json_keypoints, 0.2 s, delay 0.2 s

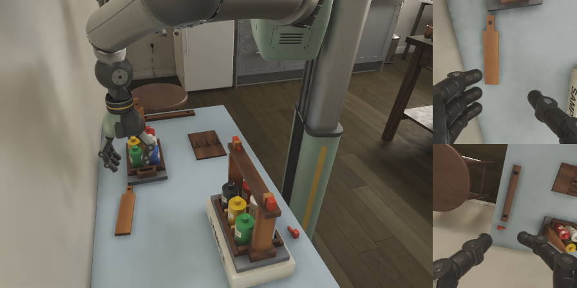R 453 -262 366, 0 0 -100, -54 84 0, 30, tips 0 -24 145, 23 100 131, 0 23 147, -23 103 129. L 456 316 191, 2 1 -100, -100 -8 -2, 54, tips 0 37 145, 23 -35 147, 0 -35 147, -23 -35 147. Base. Camera 239 915 657, 0 -82 -57, -100 0 0
{"right": {"points": [452.5, -262.2, 485.8, 466.0, -283.1, 365.8, 439.3, -241.4, 365.8], "thumb": [0.0, -24.5, 144.8], "index": [23.0, 100.1, 131.4], "middle": [0.0, 22.7, 146.7], "ring": [-23.0, 102.7, 128.9]}, "left": {"points": [453.4, 314.9, 310.9, 418.6, 312.9, 190.2, 492.8, 318.6, 191.7], "thumb": [0.0, 37.1, 145.1], "index": [23.0, -35.1, 146.6], "middle": [0.0, -35.1, 146.6], "ring": [-23.0, -35.1, 146.6]}, "base": [0.0, 0.0, 0.000]}

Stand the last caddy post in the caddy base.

{"right": {"points": [453.4, -262.4, 485.1, 466.6, -283.3, 365.1, 439.9, -241.5, 365.2], "thumb": [0.0, -24.1, 145.1], "index": [23.0, 103.2, 128.3], "middle": [0.0, 22.2, 146.8], "ring": [-23.0, 102.8, 128.8]}, "left": {"points": [488.7, 316.7, 214.8, 454.3, 313.2, 94.0, 527.7, 322.3, 95.5], "thumb": [0.0, 37.4, 145.3], "index": [23.0, -34.9, 146.3], "middle": [0.0, -34.9, 146.3], "ring": [-23.0, -34.9, 146.3]}, "base": [-0.2, 0.0, 0.000]}
